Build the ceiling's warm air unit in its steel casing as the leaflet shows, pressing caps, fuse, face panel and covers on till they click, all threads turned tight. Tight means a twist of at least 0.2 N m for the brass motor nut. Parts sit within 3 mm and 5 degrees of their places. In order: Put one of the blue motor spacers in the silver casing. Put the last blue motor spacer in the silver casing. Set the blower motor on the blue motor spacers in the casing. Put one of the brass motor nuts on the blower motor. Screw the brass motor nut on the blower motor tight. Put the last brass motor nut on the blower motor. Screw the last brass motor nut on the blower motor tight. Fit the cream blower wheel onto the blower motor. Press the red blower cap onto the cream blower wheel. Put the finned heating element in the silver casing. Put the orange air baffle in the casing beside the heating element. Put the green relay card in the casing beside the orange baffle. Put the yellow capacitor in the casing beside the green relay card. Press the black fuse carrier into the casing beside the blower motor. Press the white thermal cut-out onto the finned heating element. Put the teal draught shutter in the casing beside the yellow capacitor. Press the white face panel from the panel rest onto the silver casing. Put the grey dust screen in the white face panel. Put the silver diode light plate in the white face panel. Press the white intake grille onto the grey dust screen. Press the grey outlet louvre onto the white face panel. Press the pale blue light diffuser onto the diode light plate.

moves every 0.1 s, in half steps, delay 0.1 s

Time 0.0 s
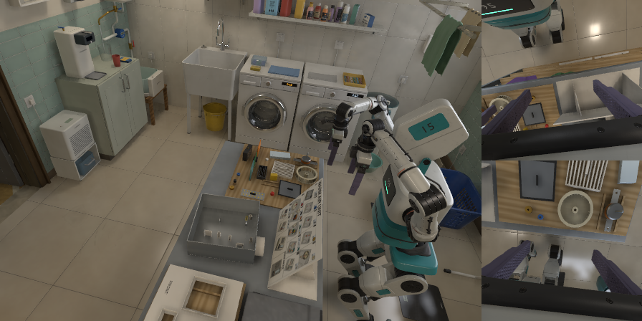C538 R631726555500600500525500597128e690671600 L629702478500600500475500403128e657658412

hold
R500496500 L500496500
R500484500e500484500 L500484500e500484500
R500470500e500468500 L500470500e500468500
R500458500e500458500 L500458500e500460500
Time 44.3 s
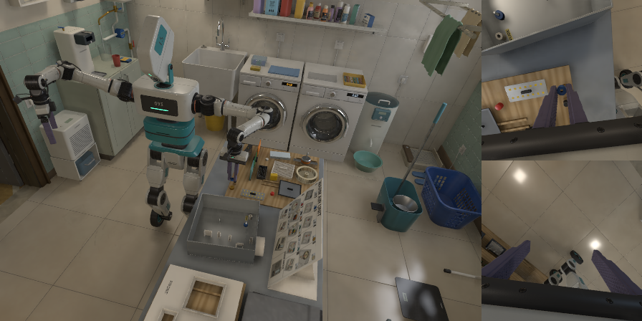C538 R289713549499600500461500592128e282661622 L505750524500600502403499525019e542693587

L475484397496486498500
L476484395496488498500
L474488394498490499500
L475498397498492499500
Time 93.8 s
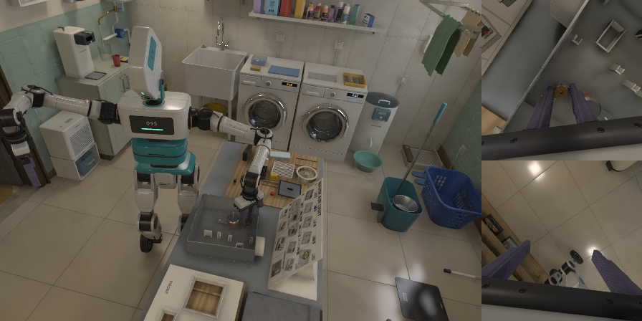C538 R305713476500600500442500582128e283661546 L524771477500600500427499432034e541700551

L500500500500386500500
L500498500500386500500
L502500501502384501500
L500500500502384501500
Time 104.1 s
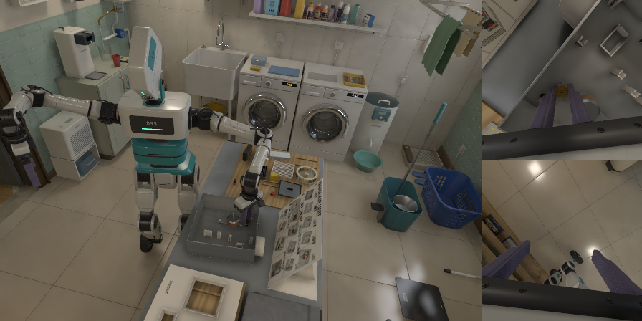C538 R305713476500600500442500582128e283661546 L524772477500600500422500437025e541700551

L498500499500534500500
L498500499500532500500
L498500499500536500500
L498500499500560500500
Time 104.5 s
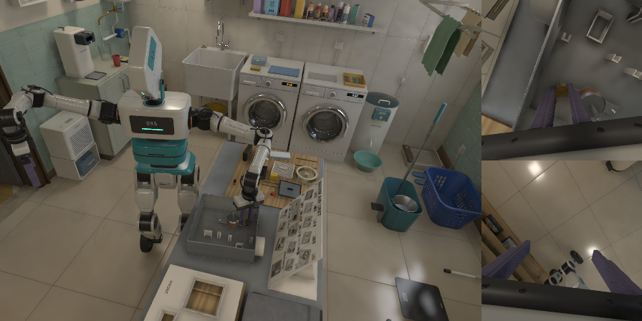C538 R305713476500600500442500582128e283661546 L524772477500600500407500463025e541700551

L498500499500586500500
L498500499500598500500e501492498
L498500499500598500500
L498500499500598500500
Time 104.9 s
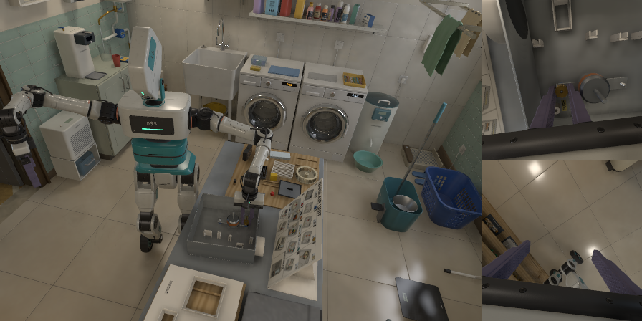C538 R305713476500600500442500582128e283661546 L525772477500600500403500526025e541699550

L498500499500596500500
L498500499500574500500
L500500500500480500500
hold
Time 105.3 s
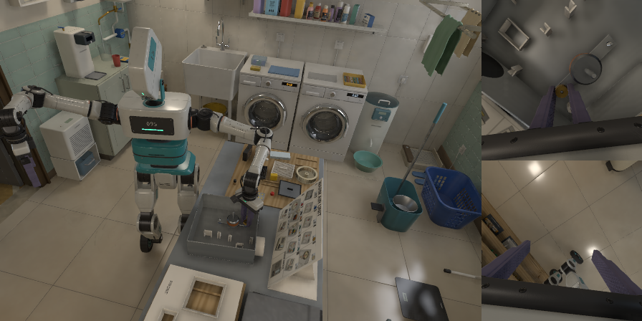C538 R305713476500600500442500582128e283661546 L524772477500600500432500573025e541700550

hold
hold
hold
L501500503500532500500
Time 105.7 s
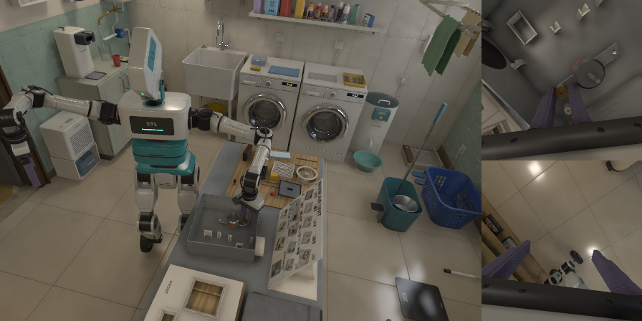C538 R305713476500600500442500582128e283661546 L524772477500600500419500559024e541700550

L501500503500566500500
L502500501500582500500
L500500500500584500500
L498500499500582500500
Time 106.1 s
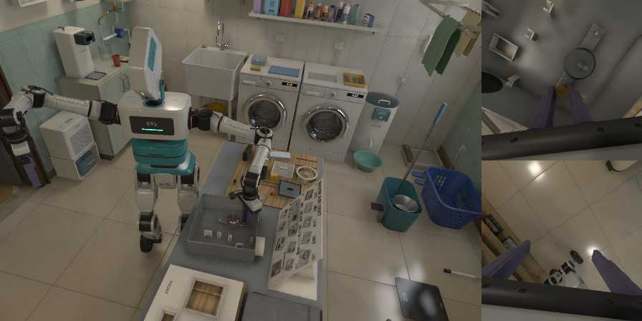C538 R305713476500600500442500582128e283661546 L525772477500600500454500589025e541700551

L498500499500580500500
L498500499500582500500
L500500500500578500500
L500500500500548500500
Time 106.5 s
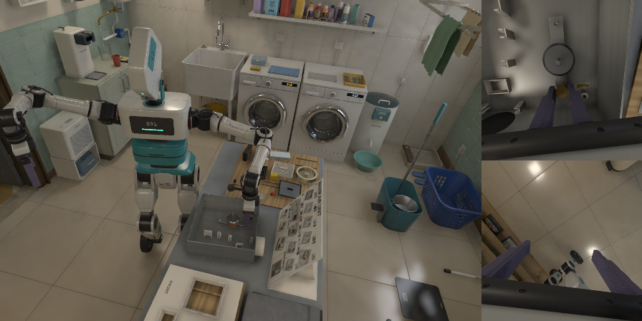C538 R305713476500600500442500582128e283661546 L525772477500600500518500598025e541700551

L500500500500518500500
hold
hold
L500500500500502500512
hold
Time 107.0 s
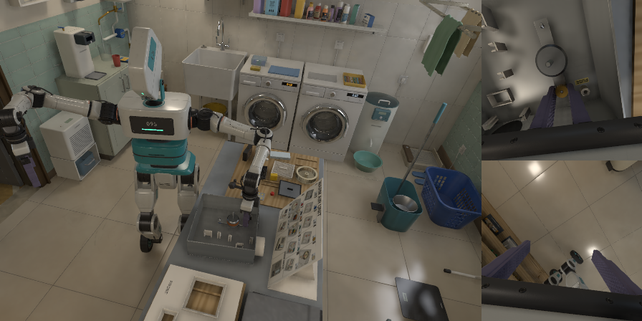C538 R305713476500600500442500582128e283661546 L525772477500600500525500597025e541700551

hold
hold
L500496500
L500480500501502498500
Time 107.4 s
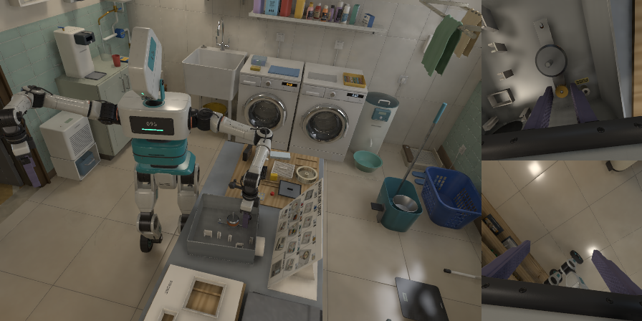C538 R305713476500600500442500582128e283661546 L525771477500600500526500597037e541700550

L500462500
L500438500e501482498
L501422503e501478498
L504422513500498500500e503482506
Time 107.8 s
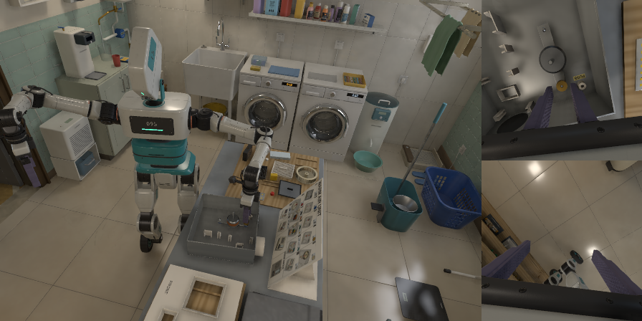C538 R305712476500600500442500582128e283661546 L525761477500600500527500596037e541698550

L509434530500496500500e509484523
L518448552500488500500
L526464572502476501500
L537482585502456501500
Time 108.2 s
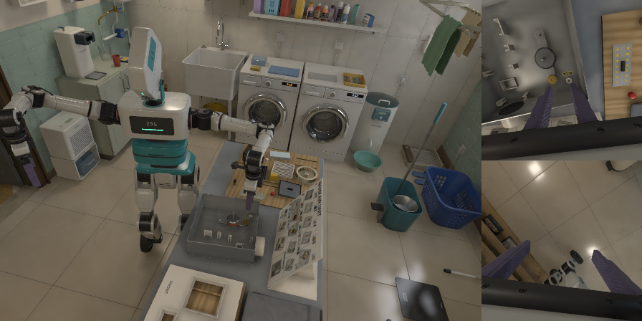C538 R305713476500600500442500582128e283661546 L528747488500600500517500599037e544694560

L545494591500438500500
L547504583500428500500
L544508571502422501500
L542510558502420501500
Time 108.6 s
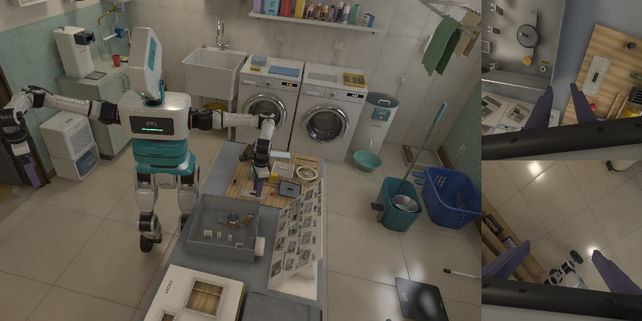C538 R305713476500600500442500582128e283661546 L538747506500600500465501594037e545691580

L542512549500420500500e495498552
L542510545500420500500
L542510540500420500500
L542510536500420500500
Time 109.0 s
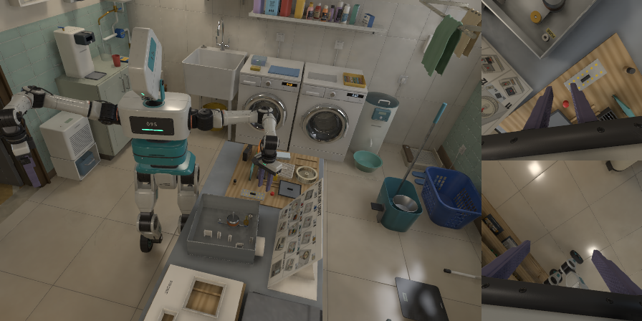C538 R305713476500600500442500582128e283661546 L546749515500600500422500562037e544691589

L544510532500420500500
L544510528501420498500e495500522
L545510526501420498500e496504516
L549508523500420500500
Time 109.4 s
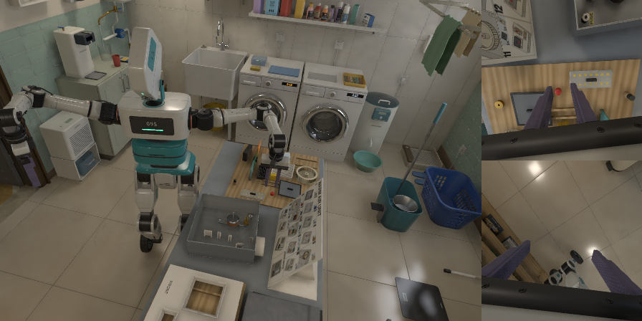C538 R305712476500600500442500582128e283661546 L556751522500600500400500506037e543689595

L551510522500420500500
L552510521500420500500
L554510517501420498500
L561510514499420497500e502504496
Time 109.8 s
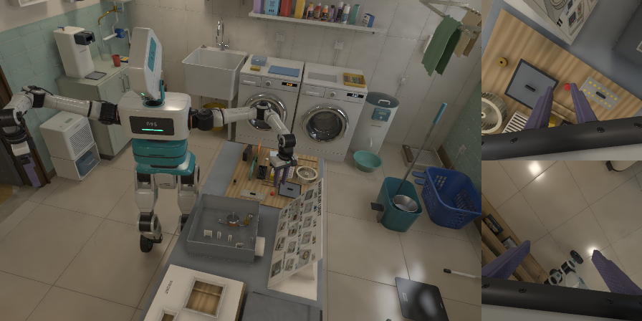C538 R305713476500600500442500582128e283661546 L567753527500600500415500447037e542689597

L567512510499420497500e504510488
L577514509501420498500
L585516506501422498500
L596516498499432497500
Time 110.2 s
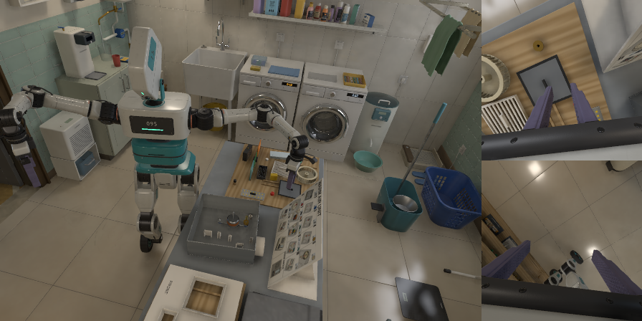C538 R305713476500600500442500582128e283661546 L583756529500600501462500408037e543690593

L601518492499444497500
L591522489501464498500
L574522487501480498500
L548524491
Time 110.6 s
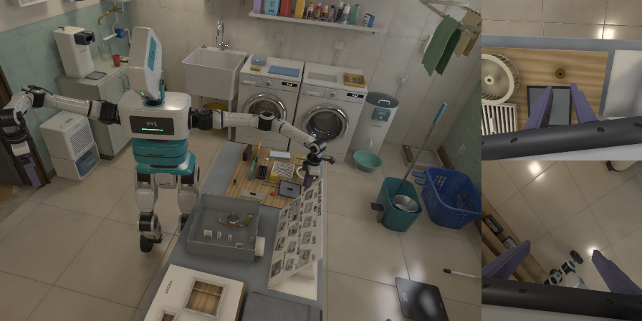C538 R305713476500600500442500582128e283661546 L603761528499600501498501400037e545692577

L523524494
L510516498
L504506497499500497500
hold
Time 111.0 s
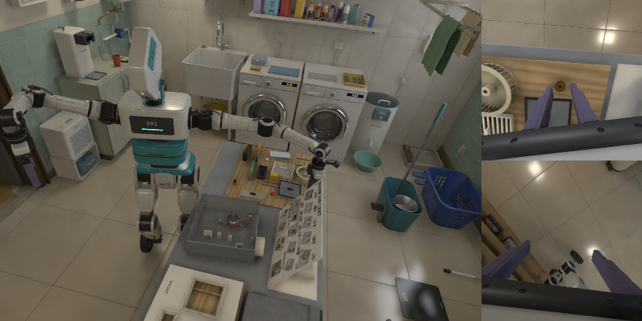C538 R305713476500600500442500582128e283661546 L608765527500600501500501400037e545694567

hold
L498510504500502500508
L496522507
L496530507
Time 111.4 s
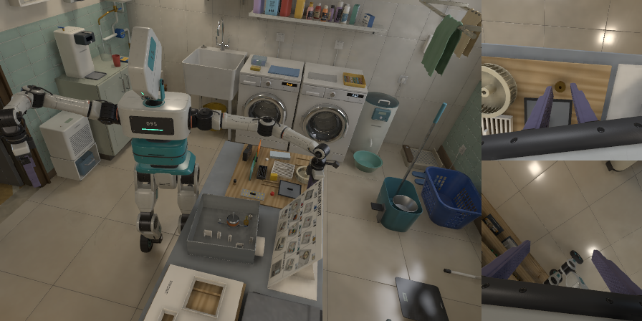C538 R305713476500600500442500582128e283661546 L608766527500600500499500400040e545694568

L496534503
L497530501
L499522502
L502510501
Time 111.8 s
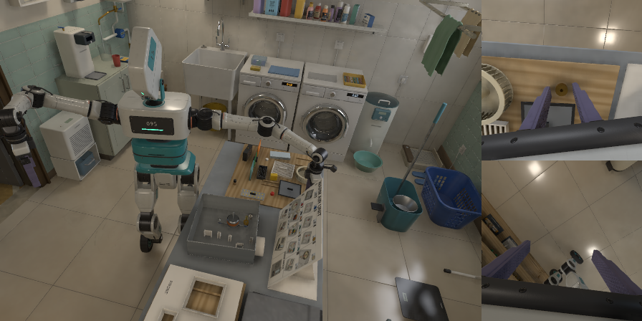C538 R305713476500600500442500582128e283661546 L607773528500600500499500400045e545695569

L500502500
hold
L500500500
L500500500500498500460
L500500500500498500460
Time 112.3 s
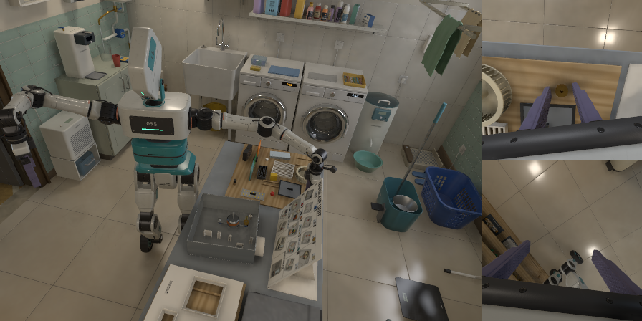C538 R305713476500600500442500582128e283661546 L607774528500600500499500400045e545695569

L500500500500500500460
hold
L500500500500500500470
hold
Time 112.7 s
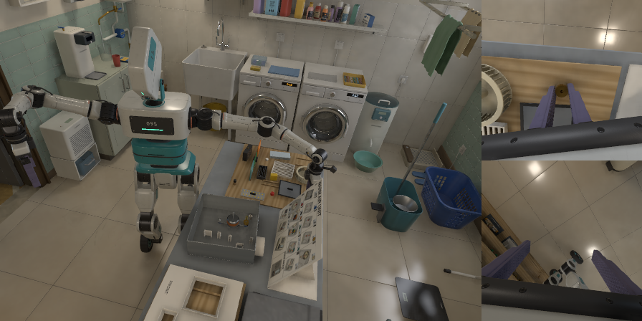C538 R305713476500600500442500582128e283661546 L607774528500600500500500400025e545695569

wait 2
L500498500
L500482500
L497462501499500502500
L484440501
L466428500
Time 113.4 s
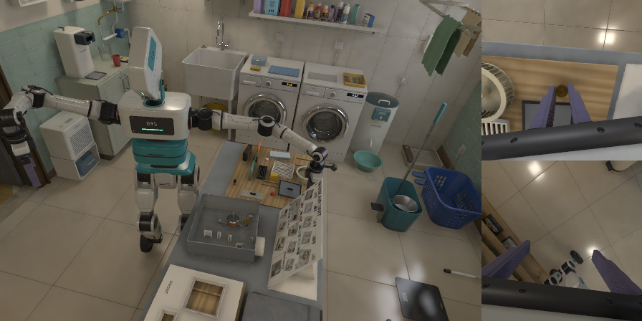C538 R305713476500600500442500582128e283661546 L607770528500600500500500400025e545694570

L440432503500498500500
L416444501500496500500e495486579
L400460497499494502500e492494571
L393474494500492504500
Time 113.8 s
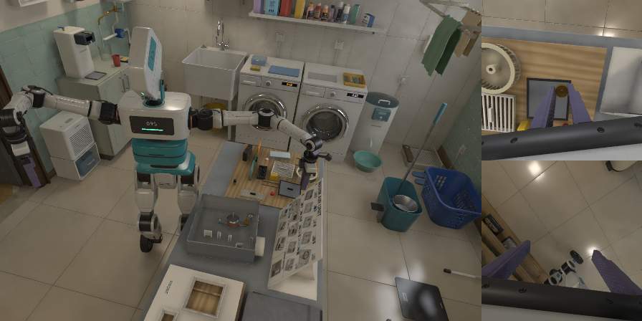C538 R305713476500600500442500582128e283661546 L595755528501600500501500400025e545690585

L393484489500490504500
L391490484501486503500
L391492479501484503500
L391490475501484503500e500502500
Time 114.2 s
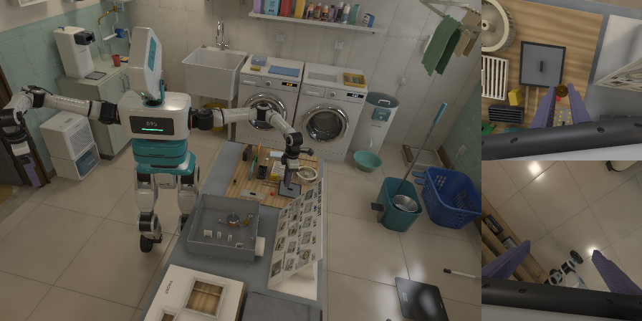C538 R305713476500600500442500582128e283661546 L571751526501600499509499400025e543688596

L394490469500482504500e504510488
L395490463500482504500
L397492460501482503500
L400492454501480503500
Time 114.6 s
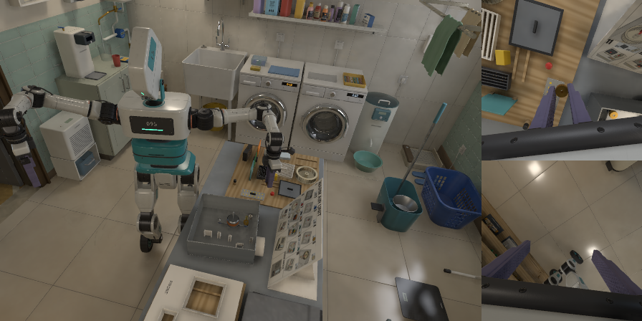C538 R305712476500600500442500582128e283661546 L549748519501600499522499403025e543689594

L403490449501480503500
L406490446501482503500
L408490443499484502500
L410490439499486502500
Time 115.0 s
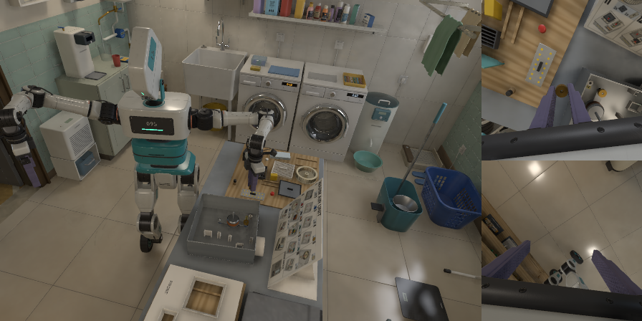C538 R305713476499600500442500582128e283661546 L527746508500600500536500407025e545691580

L413492434500488500500
L416498431500488500500
L423508428499490502500
L430520432499494502500e471508408
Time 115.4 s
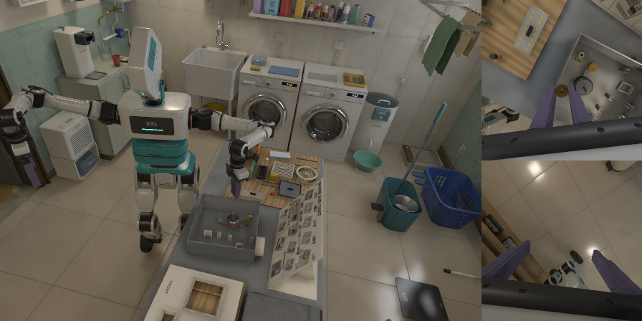C538 R305713476499600500442500582128e283661546 L508745494500600500545500411025e543694558

L444540444
L458554455
L477566475
L492568489
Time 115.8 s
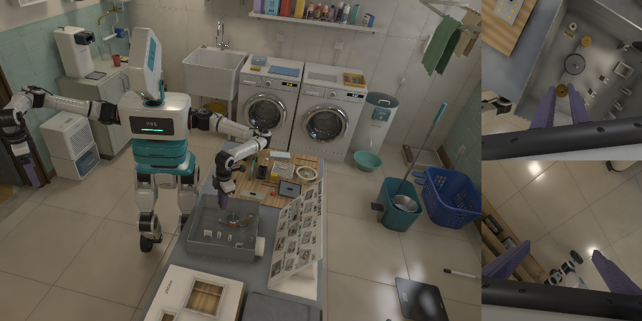C538 R305713476500600500442500582128e283661546 L495753482500600501548501412025e538697542

L498556499
L500538500
L502518501
L502506501
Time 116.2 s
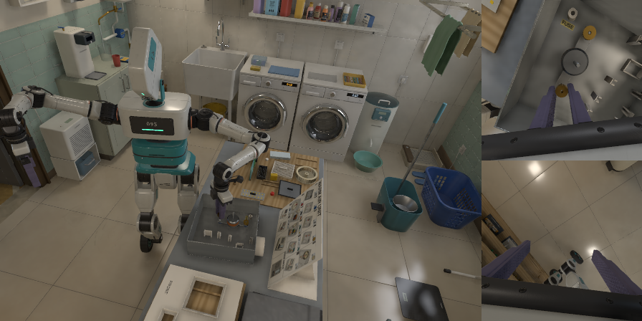C538 R305713476500600500442500582128e283661546 L494765480500600500548500412025e537701542

L500500500500498500500
hold
hold
L500500500
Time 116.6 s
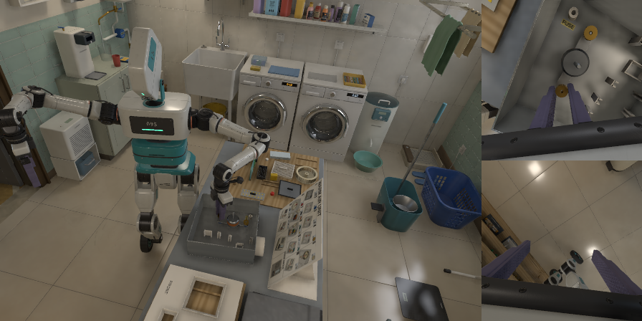C538 R305713476500600500442500582128e283661546 L494766480500600500548500412025e537701542

L499504502
L498508504
L498510504
L499512502
L500512500
